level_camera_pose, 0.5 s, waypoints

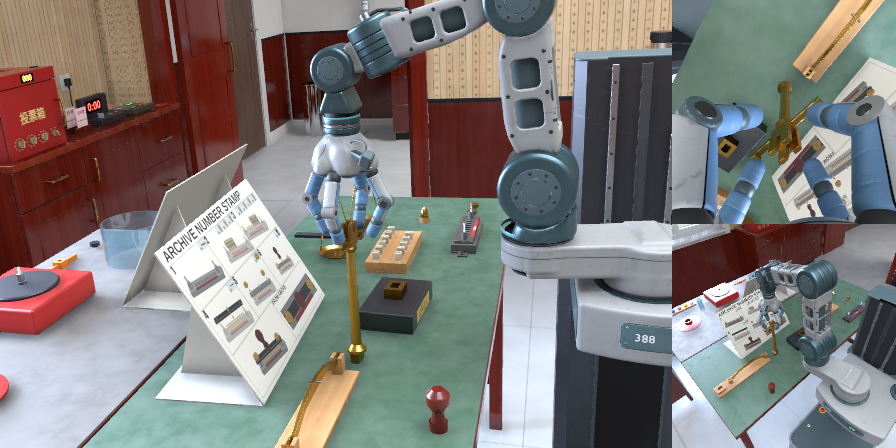R -5 397 1141, 0 100 0, -91 0 41, 63, tips 0 -40 158, 42 0 158, 0 42 158, -42 0 158. Base. Camera 1413, -2 33 95, 100 7 0
R499599535500600500409500541063t500500500i500500500m500500500r500500500 B500500500

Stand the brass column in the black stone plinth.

R499599535500600500409500541046t500509500i490500499m500490500r510500500
